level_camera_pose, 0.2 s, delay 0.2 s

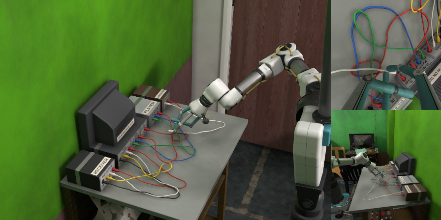R 36 1390 1879, -60 80 7, -80 -60 10, 35, tips 0 53 154, 8 4 200, -8 5 200. Base. Camera 1454, -1 56 83, 100 1 0
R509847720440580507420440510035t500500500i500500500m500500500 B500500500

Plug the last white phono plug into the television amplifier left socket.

R488850720445580523426440530019i488498496m512498496
